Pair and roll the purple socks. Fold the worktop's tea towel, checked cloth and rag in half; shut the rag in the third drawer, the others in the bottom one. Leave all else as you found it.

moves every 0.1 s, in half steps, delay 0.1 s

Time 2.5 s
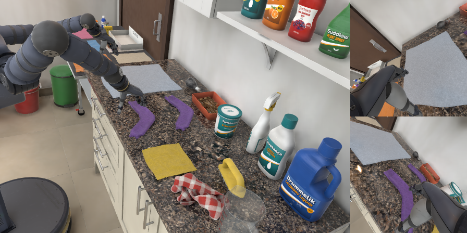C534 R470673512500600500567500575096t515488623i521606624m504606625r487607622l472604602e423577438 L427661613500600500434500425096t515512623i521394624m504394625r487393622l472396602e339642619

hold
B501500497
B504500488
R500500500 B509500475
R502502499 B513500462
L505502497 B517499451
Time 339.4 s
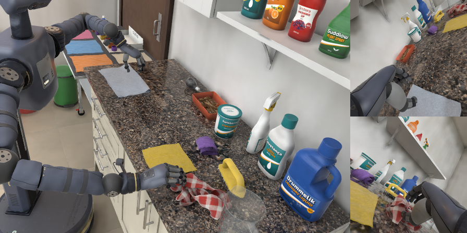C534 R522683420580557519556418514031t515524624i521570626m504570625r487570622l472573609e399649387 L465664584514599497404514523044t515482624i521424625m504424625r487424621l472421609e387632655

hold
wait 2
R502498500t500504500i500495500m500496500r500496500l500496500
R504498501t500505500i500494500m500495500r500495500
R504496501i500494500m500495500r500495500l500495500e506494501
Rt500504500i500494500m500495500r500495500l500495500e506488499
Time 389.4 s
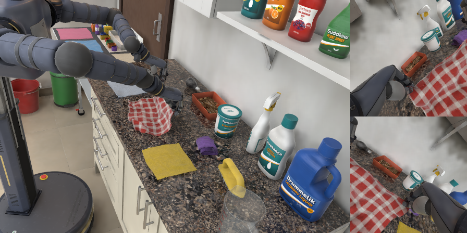C534 R518662497520598509590478537000t514550623i523548625m504552627r487546622l473549610e442585426 L502663558521598503403521489000t514454623i522446627m504450625r487453622l473451609e432613627

R521520507500500502500 L521520505500500502500
R512514503 L514512503
hold
hold
hold
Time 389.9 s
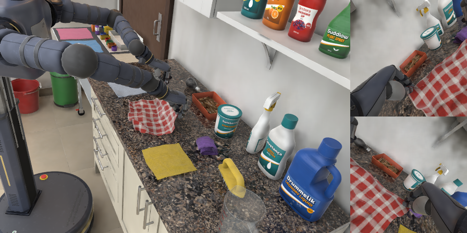C534 R521665498519598509590479537000t514550623i523548625m504552627r487546622l473549610e444586429 L505665558520598502403520489000t514454623i522446627m504450625r487453622l473451609e432614626

L498500500
hold
hold
hold
L498500500
hold
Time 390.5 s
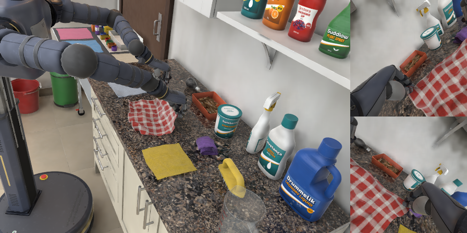C534 R520665498519598509590479537000t514550623i523548625m504552627r487546622l473549610e444586429 L505665558520598502403521489000t514454623i522446627m504450625r487453622l473451609e432615626

hold
hold
R506500508 L500500508
R512500517 L501502515500498500500
R513502522498498500500 L502502517
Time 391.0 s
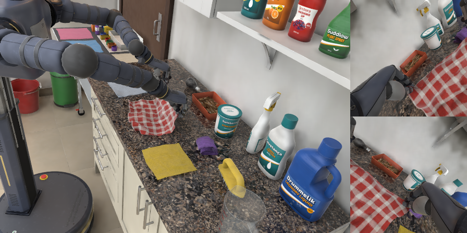C534 R521665498519598509590479537000t514550623i523548625m504552627r487546622l473549610e444586429 L505666559520598502403521489000t514454623i522446627m504450625r487453622l473451609e432615626

R513502522 L502502517
R514504520 L500504516
R514504520 L501504515500498500500
R514504520502498500500 L501504513
R514502520 L501504515e496490507
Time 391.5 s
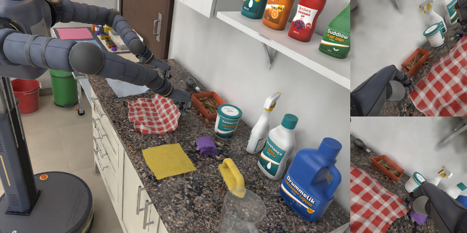C534 R526666505519598509590479539000t514550623i523548625m504552627r487546622l473549610e447588437 L505667564520598502403521487000t514454623i522446627m504450625r487453622l473451609e430615629

R514504518e506516518 L499504514e497490505
R514504518500498498500e507520516 L499504514500498500500e494496507
R514506520e506516520 L499506512e492504506
R514506520e505510522 L499508512
R514508518e507510524 L501508513500498500500
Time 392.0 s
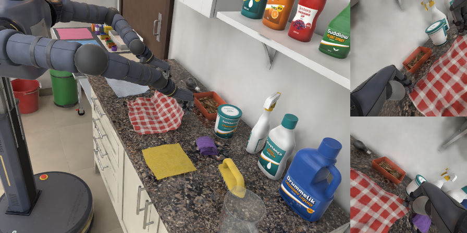C534 R529668510519598510589478540000t514550623i523548625m504552627r487546622l473549610e449591443 L505668567520598503403521486000t514454623i522446627m504450625r487453622l473451609e428614631

R512508517500498500500e507510524 L501506513
R508504510 L500504508
R503502503
hold
hold
